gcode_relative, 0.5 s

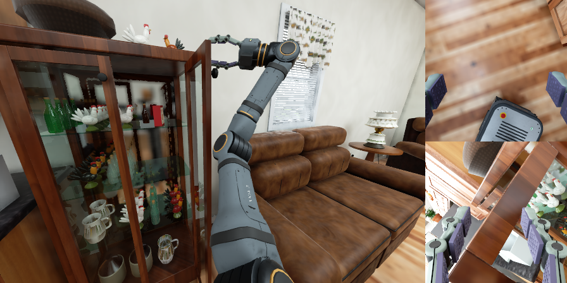R 273 -610 1485, 99 2 15, 13 -58 -81, 58. L 385 329 1060, 45 16 -88, 44 -89 6, 106. Camera 84 -89 1323, 33 -90 -27, -94 -35 0

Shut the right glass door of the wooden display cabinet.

T1 G91 G1 X-22.5 Y28.8 Z-47.2 A7.3 B2.7 C17.9 S58.1
T2 G91 G1 X-0.2 Y-0.3 Z0.1
